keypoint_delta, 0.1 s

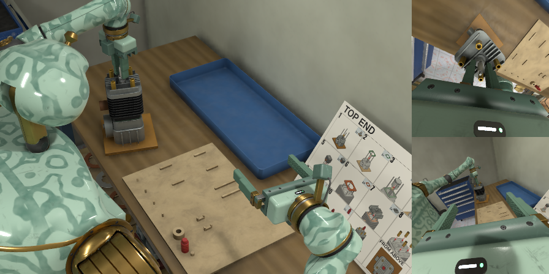R 110 720 770, -44 7 90, 90 9 43, 110. L -248 871 1343, 0 100 -1, 71 -1 -70, 22. Base. Camera 1109, 0 64 77, 100 1 0

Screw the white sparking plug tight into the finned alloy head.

R500500500 L500500500511499519490499482 B500500500
